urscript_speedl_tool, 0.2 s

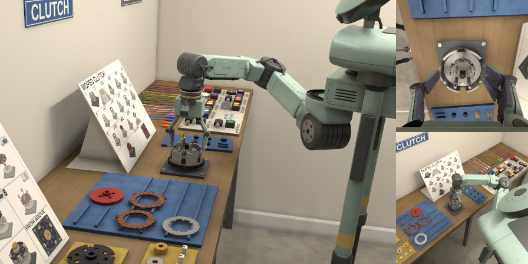R 0 523 1421, 0 100 0, -98 0 19, 93. Base. Camera 1426, 2 32 95, 100 -6 0

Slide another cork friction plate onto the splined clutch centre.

speedl(in_tool([0.005, 0.003, -0.064, 0.00, 0.00, 0.02]), a=5)
rq_move(31)
set_base([0.000, 0.000, 0.00])
